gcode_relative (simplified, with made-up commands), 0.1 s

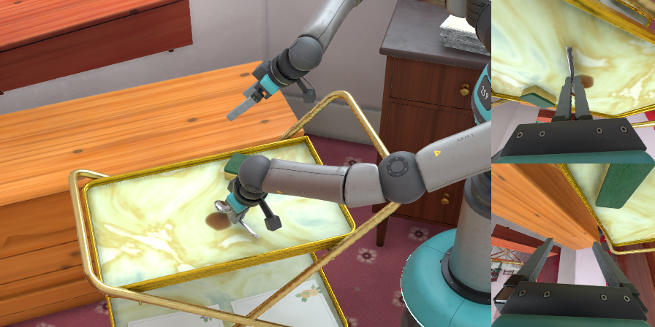R 519 -284 742, 57 -34 -75, 52 86 1, 80. L 561 -35 638, 15 -43 -89, 84 53 -12, 5. Camera 656 1168 1847, -7 -75 -66, -99 13 -3

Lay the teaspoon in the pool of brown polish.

T2 G91 G1 X-0.1 Y-0.4 Z-4.1 A0.0 B0.0 C0.0 S0.0
